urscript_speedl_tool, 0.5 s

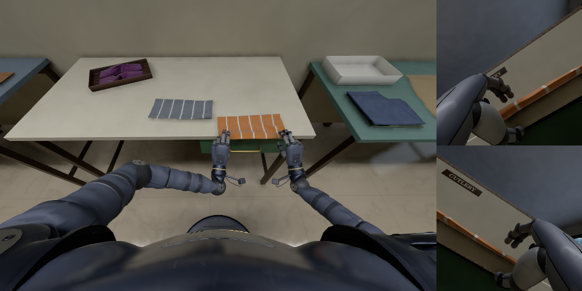R 294 562 399, -16 26 95, -4 -97 25, 51, tips 15 13 125, 24 80 125, 6 80 125, -10 40 66, -21 40 59. L 35 561 397, 11 26 96, -3 96 -26, 52, tips 15 -14 124, 24 -80 125, 6 -80 125, -10 -40 66, -21 -39 60. Base. Head 0 57. Camera 1403, 0 84 54, 100 0 0

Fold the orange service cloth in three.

speedl(in_tool([-0.001, 0.008, 0.005, 0.02, 0.00, 0.00]), a=5) # right
rq_move(133) # right
set_thumb([0.000, 0.005, 0.000]) # right
set_index([0.000, -0.004, 0.000]) # right
set_middle([0.000, -0.004, 0.000]) # right
set_ring([0.000, 0.000, -0.003]) # right
set_little([0.000, 0.000, 0.000]) # right
speedl(in_tool([-0.001, -0.006, 0.003, 0.00, 0.00, 0.00]), a=5) # left
rq_move(153) # left
set_thumb([0.000, -0.025, -0.002]) # left
set_index([0.000, 0.011, 0.000]) # left
set_middle([0.000, 0.011, 0.000]) # left
set_ring([0.000, 0.000, -0.005]) # left
set_little([0.000, -0.002, -0.004]) # left
set_base([0.000, 0.000, 0.000])
set_head([0.00, 0.00])
